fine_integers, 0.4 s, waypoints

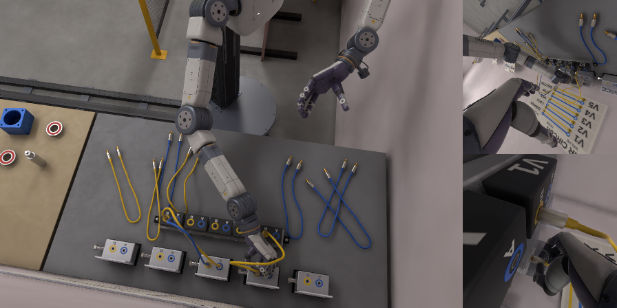R 688 -690 69, 36 -83 -43, 92 39 1, 0, tips 16 36 105, 19 57 108, 7 45 63, -10 43 56, -22 42 51. L 539 -248 331, 55 -84 2, 71 48 52, 96, tips 15 12 123, 21 -106 124, 4 -106 125, -13 -107 122, -28 -104 102. Base. Camera 680 -779 1184, -27 28 -92, 74 67 -1
68805,-68963,6853,11605,17381,-7160,21,1633,3558,10505,1872,5697,10818,674,4462,6282,-1043,4296,5613,-2189,4162,5083,53852,-24850,33103,10859,11172,-3467,9600,1504,1205,12307,2111,-10570,12422,395,-10624,12529,-1256,-10687,12156,-2815,-10441,10220,0,0,0

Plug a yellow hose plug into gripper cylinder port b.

68553,-69189,4810,11626,17504,-7244,0,1971,5464,9363,2257,3658,9448,676,4469,6282,-1065,4323,5606,-2148,4163,5075,53969,-25032,33015,10873,11187,-3464,9600,1502,1197,12309,2111,-10565,12424,395,-10619,12530,-1256,-10691,12154,-2815,-10438,10222,-6,2,-2
